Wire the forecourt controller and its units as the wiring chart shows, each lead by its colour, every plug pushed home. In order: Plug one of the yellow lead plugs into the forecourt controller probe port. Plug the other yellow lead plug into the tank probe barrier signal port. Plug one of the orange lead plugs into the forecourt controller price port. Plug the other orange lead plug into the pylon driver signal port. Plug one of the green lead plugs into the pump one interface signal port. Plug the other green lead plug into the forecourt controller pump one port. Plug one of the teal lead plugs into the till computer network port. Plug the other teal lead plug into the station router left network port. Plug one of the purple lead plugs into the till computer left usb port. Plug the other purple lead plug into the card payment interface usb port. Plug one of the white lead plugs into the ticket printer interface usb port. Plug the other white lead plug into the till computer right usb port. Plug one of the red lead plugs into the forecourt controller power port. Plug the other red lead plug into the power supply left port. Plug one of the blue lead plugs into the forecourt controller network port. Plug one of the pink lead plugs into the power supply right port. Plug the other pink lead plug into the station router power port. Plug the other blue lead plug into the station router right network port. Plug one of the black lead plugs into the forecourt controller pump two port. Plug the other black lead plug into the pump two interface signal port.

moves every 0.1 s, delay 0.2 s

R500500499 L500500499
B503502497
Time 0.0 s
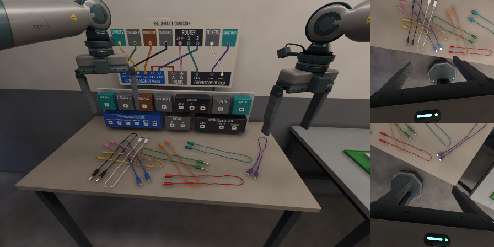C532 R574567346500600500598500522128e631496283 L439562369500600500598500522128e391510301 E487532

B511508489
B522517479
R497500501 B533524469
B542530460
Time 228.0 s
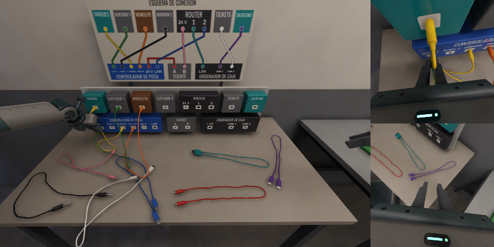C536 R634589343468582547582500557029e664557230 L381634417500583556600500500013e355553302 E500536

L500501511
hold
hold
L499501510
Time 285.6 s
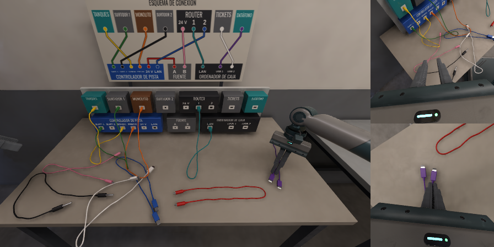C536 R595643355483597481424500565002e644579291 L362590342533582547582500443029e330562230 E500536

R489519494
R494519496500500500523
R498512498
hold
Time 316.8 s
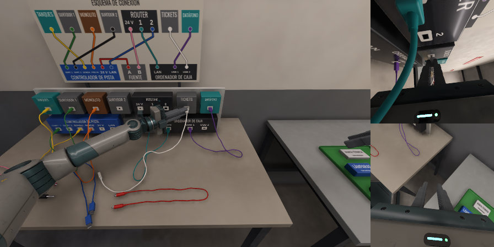C536 R634590343467582547582500557030e664554229 L500601414583500556500400501009e385601316 E500536

L500500500
L500500499
hold
hold
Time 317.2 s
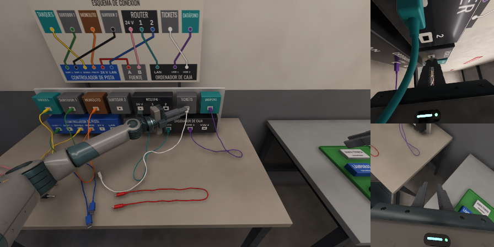C536 R634590343467582547582500557030e664554229 L500601415583500556500400500009e385601316 E500536

hold
hold
L500499498
L500499497
L500499496
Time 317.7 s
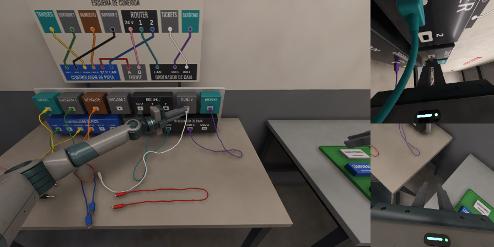C536 R634590343467582547582500557030e664554229 L500601414582500557500400500009e385601316 E500536

L500499497501499500500
L499499498501498500500
L499500500
L499500503
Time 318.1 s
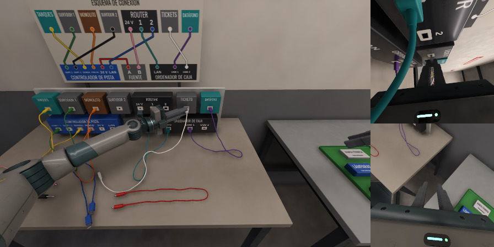C536 R634590343467582547582500557030e664554229 L500601414582500557500400500009e384600316 E500536

L500500505
L500499505
hold
L500500500500500500500
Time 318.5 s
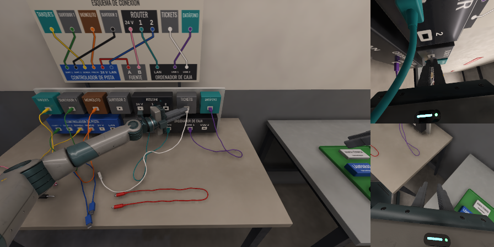C536 R634590343467582547582500557030e664554229 L500601414582500557500400500009e385600316 E500536

L499500500500499500500
hold
hold
hold
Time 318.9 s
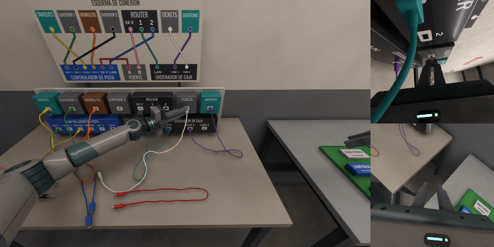C536 R634590343467582547582500557030e664554229 L500601414582500557500400500009e384600316 E500536

hold
L500499500
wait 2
L500499501
L500499503
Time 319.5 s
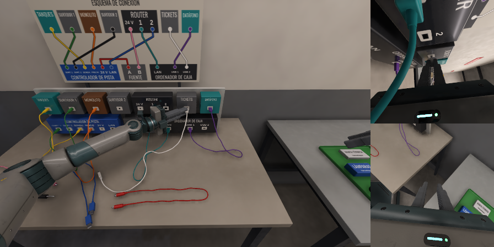C536 R634590343467582547582500557030e664554229 L500601414582500558500400500009e384600316 E500536

L499499505
L500499507
L500499509
L500499511
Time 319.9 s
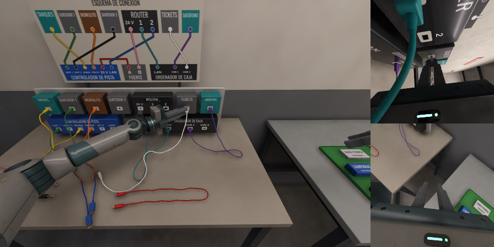C536 R634590343467582547582500557030e664554229 L500601415582500557500400500009e385600317 E500536

L500499512
L500499513
L500499512
L500499512
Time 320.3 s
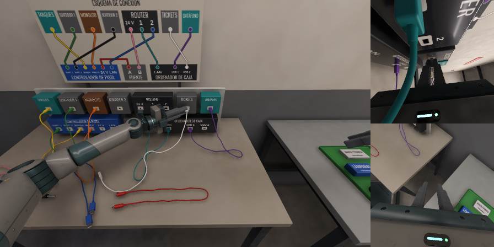C536 R634590344467582547582500557030e664554230 L500601417583500556500400500009e386601317 E500536

hold
hold
R489504502 L500499506500498499500
R475507503 L499499501500499499521
R456511504 L499499500
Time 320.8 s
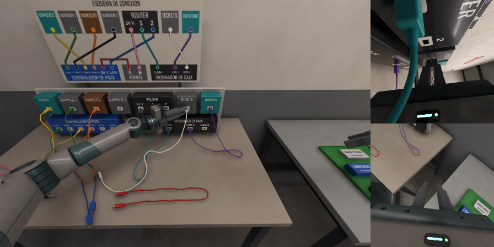C536 R634590344467582547582500557030e664554230 L500601417583500556500400500009e387602318 E500536

R441514504 L500499499
R430515503 L497499494
R424517503 L493499492
R422518504 L486500489
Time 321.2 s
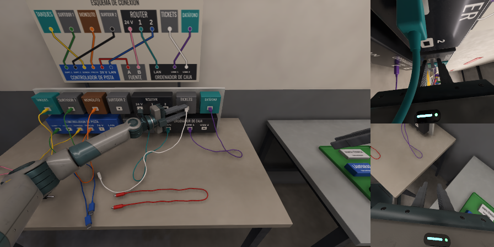C536 R620594345468582547582500557030e664555234 L500601417583500556500400500030e386602316 E500536

R420518505 L480500486
R420518505 L476497480
R420518504500499500500e488519561 L472494475500501501500
R421518504e483519566 L462490469501502505500
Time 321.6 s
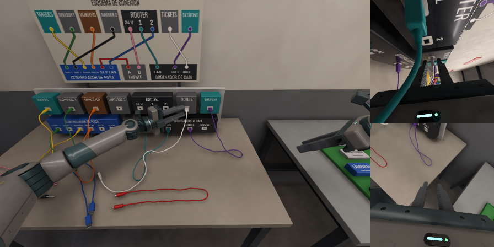C536 R594600347468582547582500557030e663560249 L495601413582500557500400500030e380601313 E500536

R421518504e478520570 L451487464501504510500
R421518505 L440485462501506515500
R421518505 L433484462501508519500
R421518505500499501500 L430486464501509522500e450439462
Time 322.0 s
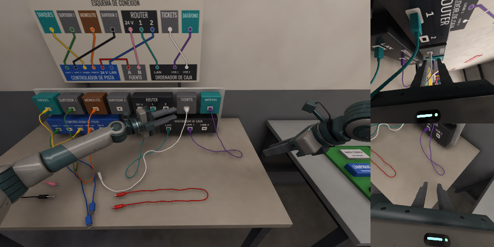C536 R568606349468582547582500557030e656567272 L482598403583505555506400499030e364590304 E500536

R421519504 L428487465501510524500e458443462
R422519504 L428489466502510526500e465449462
R422519504 L427490466503511527500e470458461
R422520505 L428491466505511528500e476465464
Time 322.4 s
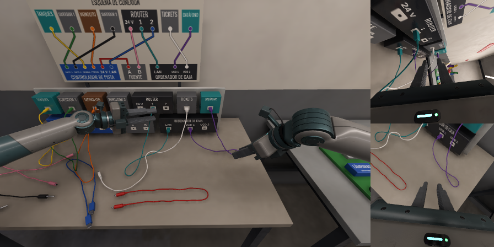C536 R545612351467582546582500558030e645573291 L462594393585522548527404497030e352575295 E500536

R422520505501499500500 L427492466506512529500e479472464
R422521505 L428493466507512530500e482475466
R424522504 L428494466507512530500e485479467
R431521503 L428495466508511529500e486484467
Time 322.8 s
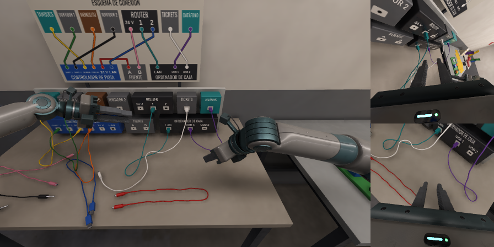C536 R515619353466582546581500558030e617583317 L435591381578548540557419485030e341561278 E500536

R443520503 L428496465509511529500e487487465
R459518502 L428497464510511528500e487491461
R474515501 L428497463511512528500e488492459
R487511500 L428498463512511526500
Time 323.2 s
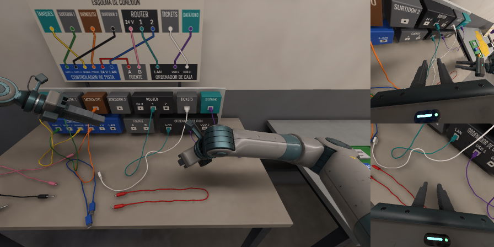C536 R493626355467582546581500559030e597590326 L411589370564568537577444469030e336556266 E500536

L428499462512511525500
L428501460511510523500
L429502459511509521500
L436502461509507517500
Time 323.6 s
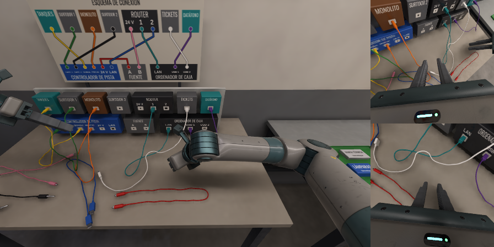C536 R488630356466582546581500559030e593592327 L387589358547578541584474453030e332555249 E500536

L446504465507506513500
L460504473505504509500
L473503480503502506500
L485502488502501503500
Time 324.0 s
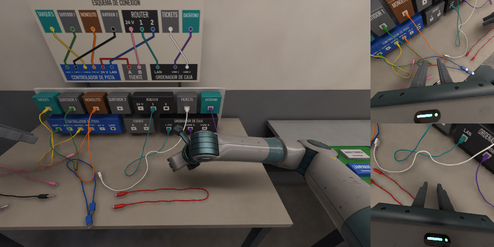C536 R488630356466582546581500559030e594592327 L366590346535581546583495444030e330557233 E500536

hold
hold
hold
hold
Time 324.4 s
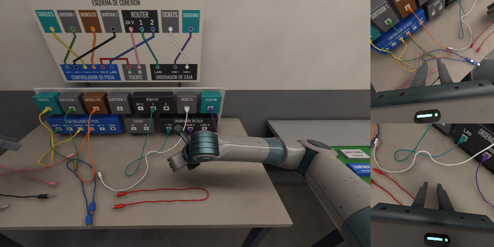C536 R488630356466582546581500559030e594592327 L360590342533582547582500443030e330557229 E500536

hold
hold
L502499499
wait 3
L501499499
B500505500
B499515500
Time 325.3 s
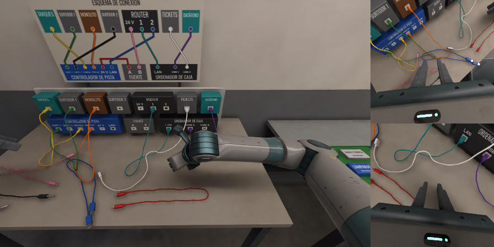C536 R488630356466582546581500559030e594592327 L360590342533582547582499443030e330557229 E500536

B499526500
L497501498 B499536501
B499545501
B498552501
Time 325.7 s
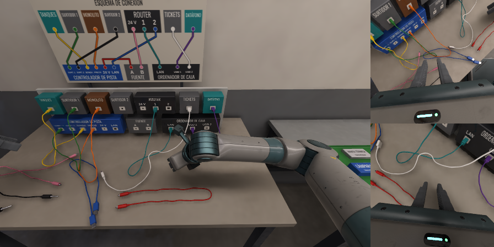C536 R487630356466582546581500559030e593592327 L360590342533582547582500443030e329557229 E500536

B498558500
B498563501
B498566501
B498566501
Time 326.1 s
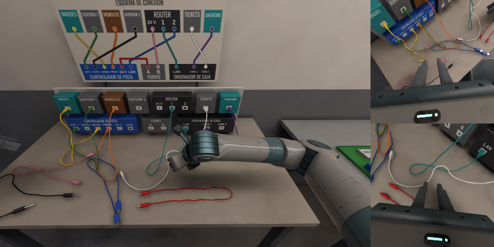C536 R488630356466582546581500559030e590592327 L360590342533582547582500443030e326557228 E500536

B498565501
B498562501
B499558501
B499552500
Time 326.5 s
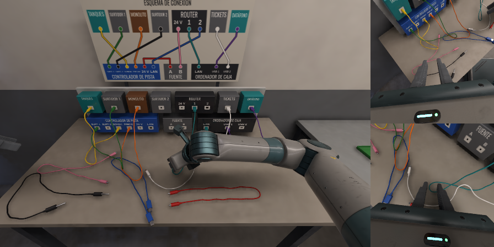C536 R488630356466582546581500559030e591592327 L360590342533582547582499443030e327557228 E500536

B499544500
B499534500
B499524501
B499514501
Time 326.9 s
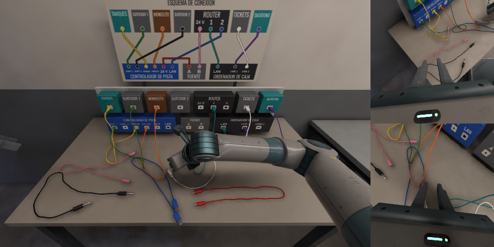C536 R488630356467582546581500559030e594592327 L361591342533582547582499443030e331557229 E500536

hold
L502499499
hold
hold
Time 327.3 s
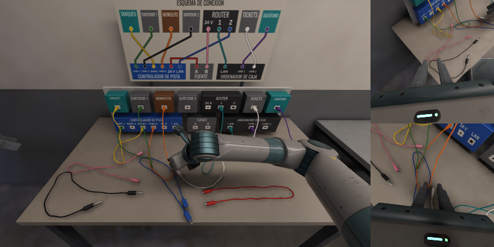C536 R488630356466582547581500559030e594592327 L361590342533582547582499443030e331557229 E500536

hold
hold
hold
R506520500500501500492
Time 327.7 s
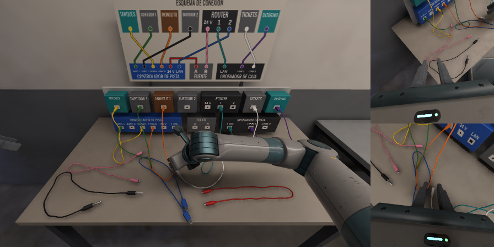C536 R488630356466582546581500559030e594592327 L360590342533582547582499443030e330557229 E500536

R510538500
R510547500
R507540500
R502528499
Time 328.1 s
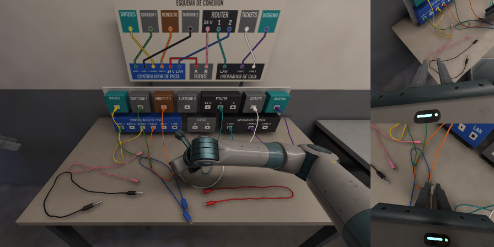C536 R490637356467582547581500558022e595595325 L360590342533582547582499443030e330557229 E500536

R501519499
R501511499
R501505499
hold
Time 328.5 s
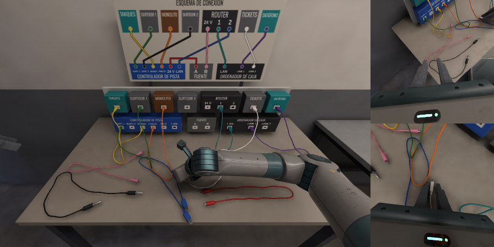C536 R490647356467582547581500558022e597602321 L360590342533582547582499443030e330557229 E500536

hold
R501502499500500500478
hold
hold
hold
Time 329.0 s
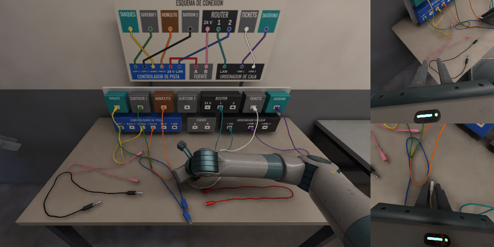C536 R490647356467582547581500558009e597603321 L360590342533582547582499443030e330557229 E500536

hold
hold
R501491495 L512501501
R501478490499498500500e501484507 L526503503501501501500
R503458485500489500500 L544506506506505503500
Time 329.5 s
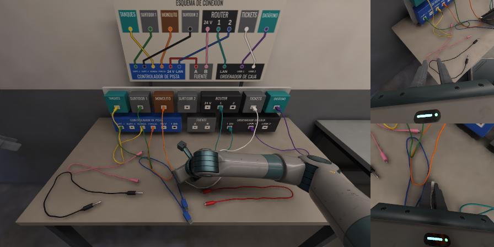C536 R490647356466582547581500558009e597603321 L360590342533582547582499443030e330557229 E500536

R506446482499480499500 L556508507512509505500
R510439484499470499500 L565509508518515506500
R514437488499465499500 L569509508522518507500
R516440493499466500500 L569509509526522506500
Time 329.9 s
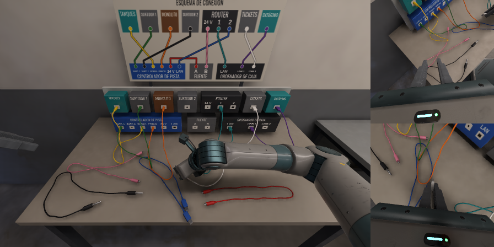C536 R492631351459582540570499572009e603590324 L377593345533578553577510437030e330557230 E500536

R516447497499471501500 L568509508528524505500
R513458498499479501500 L565508508529526504500
R509469499500487500500 L562508507529527503500
R505481500500493500500 L556507506527526502500
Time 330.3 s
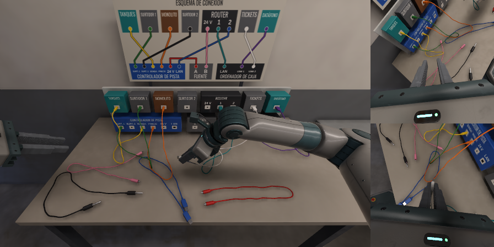C536 R497613349449583523541500591009e613575322 L400596348544563564557535426030e330557230 E500536

L549506505524524501500
L542505505522522500500
L534504504518518499500
L529504504515516499500
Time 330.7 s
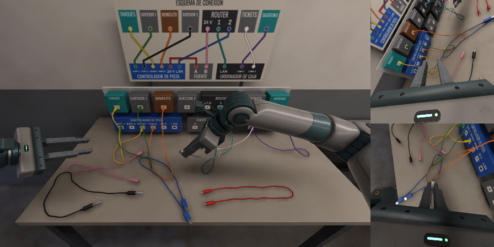C536 R498609350447583520535500594009e614572322 L417598350562545564535557426030e330558235 E500536

L525503503513514499500
L524503503513513499500
L522503502512512499500
L519502502510511499500
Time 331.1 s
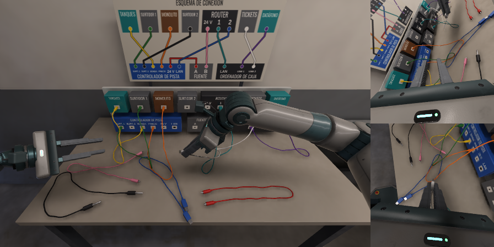C536 R498609350447583520535500594009e614572321 L426600351574534558523569431030e331560242 E500536

L517502501508510499500
L515501501508509499500
L515501501508508499500
L515501501507508499500e503513513
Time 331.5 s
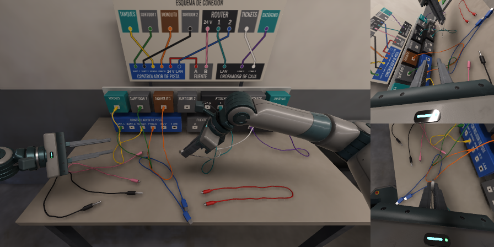C536 R498609350447583520535500594009e614572321 L431601352580528553517575436030e331562247 E500536

L515501500507508499500e503516512
L515502500507509499500e504520513
L523503502511513498500e508531522
L536504503516521497500e515547536
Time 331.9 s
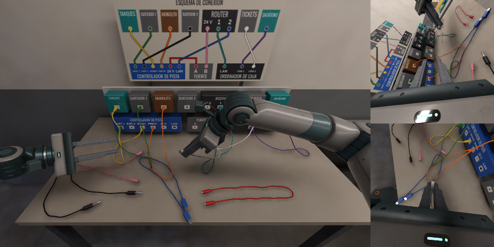C536 R498609350447583520535500594009e614572321 L436601352585523547512580441030e332565252 E500536

L547506504521527496500e526567548
R501500499 L553507505523531495500e537578555
L556507504523531494500e550582560
L558508503523531494500e562580563
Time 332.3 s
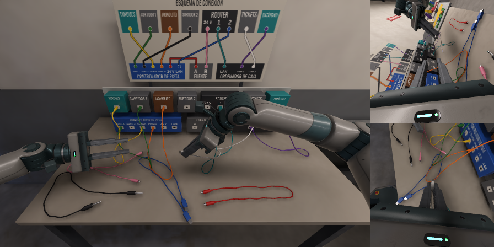C536 R498609349447583520535500594009e614572321 L450603354596511524500591458030e340586267 E500536

L560508502522530494500e574575564
L563508501520530494500e585567563
L561507499517527494500e586555556
L556505496515522495500e581543546
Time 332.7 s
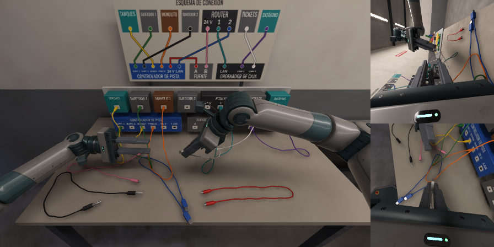C536 R498609349447583520535500594009e615572321 L470605355599501490497599483030e362612287 E500536

L545503493511516497500e566531532
L534501492508511498500e551523520
L524501492504507499500e536517511
L518501493e525514504
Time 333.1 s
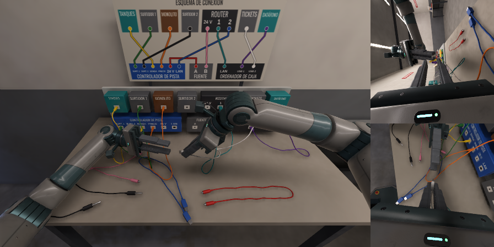C536 R498609349447583520535500594009e614572321 L486607354595500468500600498030e386624300 E500536

L512500495501501500500e515510501
L507499497
L503499498
hold
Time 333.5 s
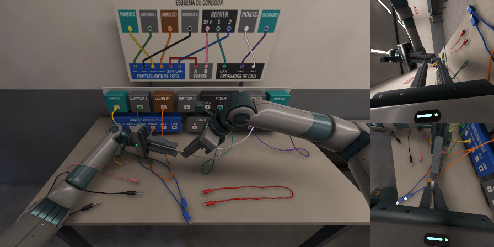C536 R498609349447583520535500594009e614572321 L491607352594500465500600500030e393628301 E500536

hold
hold
L500500499
hold
L499501499
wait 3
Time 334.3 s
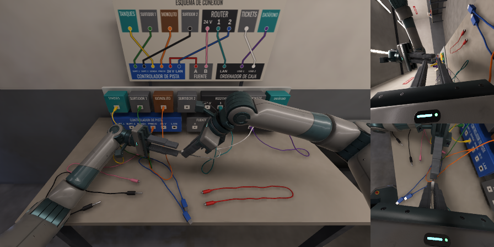C536 R498609349447583520535500594009e614572321 L491607352594500466500600500030e393628301 E500536

hold
L504502496
L509504494
L512504492
L511502494
